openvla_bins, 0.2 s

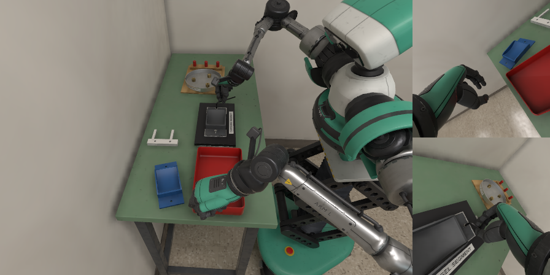R 71 -163 1041, 3 69 73, -48 -63 61, 0, tips 15 39 124, 24 54 125, 7 53 125, -10 43 56, -22 41 51. L 13 167 578, 2 71 70, 100 4 -7, 21, tips 15 -29 124, 24 -65 125, 6 -64 125, -10 -40 66, -22 -39 60. Base. Camera 695, -2 -71 -71

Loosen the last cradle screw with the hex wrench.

123 124 132 125 77 81 0 128 128 128 128 128 128 128 128 128 128 128 128 128 128 128 128 128 128 128 128 128 55 128 128 128 128 128 128 128 128 128 128 128 128 128 128 128 128 128 128
